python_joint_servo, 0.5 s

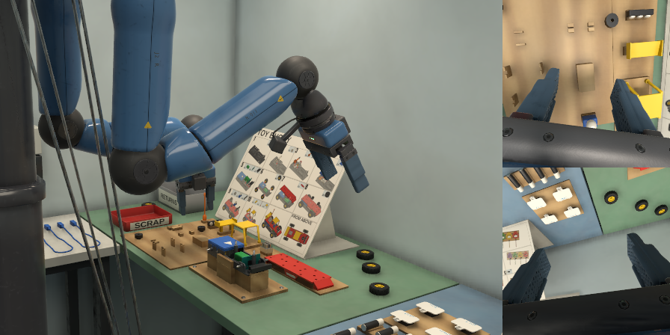R joints 11 -11 134 1 -93 -3, 439 -282 294, 50 -7 -86, 14 99 0, 94. L joints -4 -8 100 -15 -82 -99, 422 250 103, 18 24 -95, 96 -26 12, 64. Torso joints 831. Base. Camera -414 -1189 595, 56 80 -23, 82 -57 2
right.servo_j([0.197, -0.196, 2.338, 0.026, -1.615, -0.051])
right.gripper.move(0.094)
left.servo_j([-0.068, -0.144, 1.739, -0.262, -1.430, -1.733])
left.gripper.move(0.064)
torso.move(0.831)
base.move(0.000, 0.000, 0.000)

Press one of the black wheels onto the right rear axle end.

left.servo_j([0.252, -0.118, 1.662, -0.344, -1.201, -2.102])
